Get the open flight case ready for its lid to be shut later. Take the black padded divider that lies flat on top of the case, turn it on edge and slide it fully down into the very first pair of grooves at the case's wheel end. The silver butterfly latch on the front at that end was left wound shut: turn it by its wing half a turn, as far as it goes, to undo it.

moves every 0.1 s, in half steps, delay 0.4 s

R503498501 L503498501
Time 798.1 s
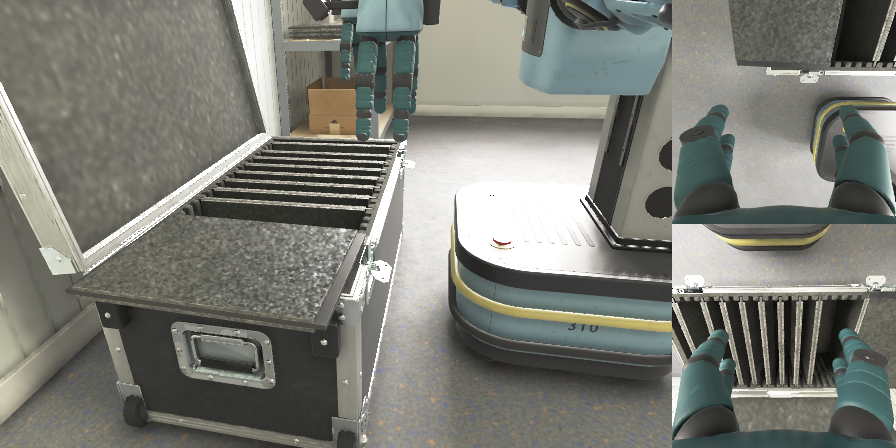C525 R514520465500600500479500402112t519434631i519566631m481566631r481434631e547475534 L518522377500600500521500598112t519566631i519434631m481434631r481566631e575492333

hold
Le498508501
R500500500e499502498 Le494514502
L500498500
Le489520506
R504500505 L499500498501500502500t500493500i500507500m500507500r500493500
R507498521 L497504492503500508500t500488500i500512500m500512500r500488500
R513496540 L492512484505500515500t500488500i500512500m500512500r500488500
R520492565 L484522472509500527500t500489500i500511500m500511500r500489500
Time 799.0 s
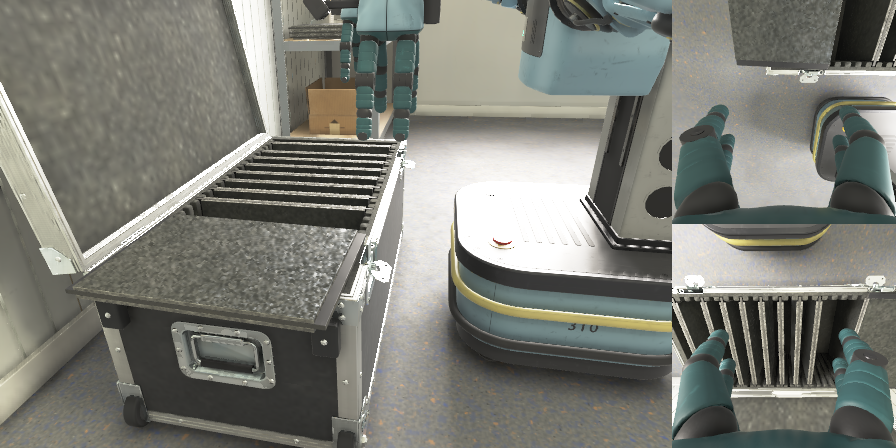C525 R514520465500600500479500402112t519434631i519566631m481566631r481434631e547475534 L518522377500600500521500598112t519566631i519434631m481434631r481566631e575494334

R527492582 L477528463510498537500t500489500i500511500m500511500r500489500
R529490594 L473536458510498543500t500489500i500511500m500511500r500489500
R531490599 L470542460509496547500t500489500i500511500m500511500r500489500
R531490599e551502582 L464548461506494549500t500491500i500511500m500511500r500489500
R531490599e556502578 L459550465504492549500t500495500i500507500m500507500r500493500
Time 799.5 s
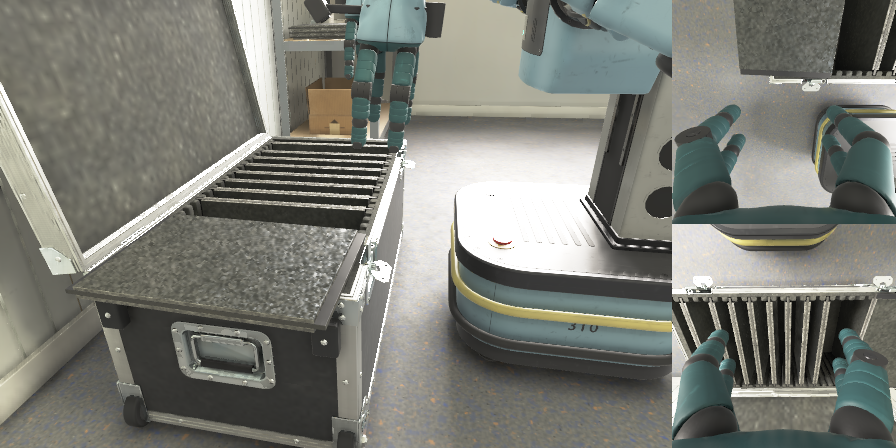C525 R517520473500600500479500402112t519434631i519566631m481566631r481434631e549475540 L516525374490599504521498598087t519551631i519448631m481448631r481552631e578501334

R531490599e561502575 L455554473501488548500t500484497i500524496m500524496r500476496
R529490594 L448556484497484547500t500495499i500507499m500507499r500493499
R524492578 L441558499491480543500t500502500i500498500m500498500r500502500
R517494558 L432556518483476537500
R509496533 L430550544475474525500
